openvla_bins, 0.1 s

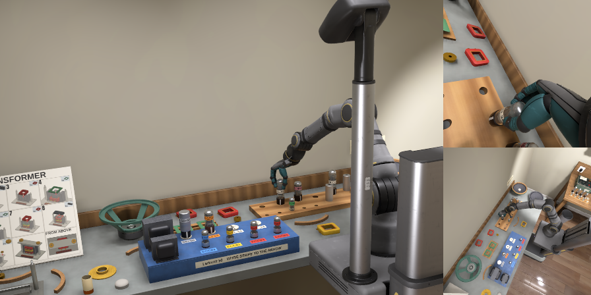R 218 143 1980, 6 96 28, -65 -17 74, 25, tips 13 18 105, 18 55 106, 3 57 106. Base. Camera 793, -5 -96 -28

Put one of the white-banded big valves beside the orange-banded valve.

128 127 127 128 128 128 29 127 125 128 128 130 128 128 130 128 128 128 128
